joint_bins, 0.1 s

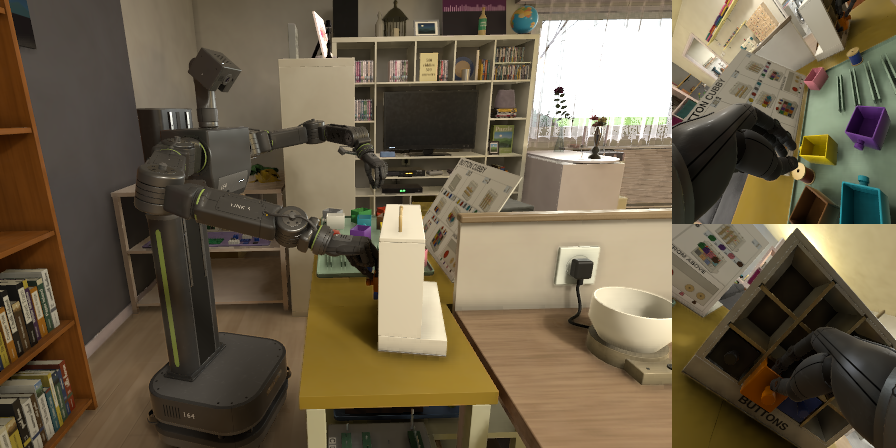R joints 78 65 -94 79 37 -10 55, 674 -409 869, 51 6 -86, 86 6 51, 1, tips 13 32 105, 20 46 106, 5 47 106, -9 36 47, -19 36 43. L joints 102 53 -101 101 90 -43 9, 582 159 953, 11 -9 -99, -76 64 -14, 6, tips 12 -31 104, 20 -48 105, 5 -49 105, -8 -34 55, -18 -33 50. Torso joints 624. Base. Camera 805 -1180 1200, -25 93 -27, 97 26 -2

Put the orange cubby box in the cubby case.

112 128 148 130 113 129 135 13 128 127 128 128 130 128 128 129 128 128 128 128 128 128 128 128 128 128 128 128 128 128 16 128 128 128 128 128 128 128 128 128 128 128 128 128 128 128 128 128 128 128
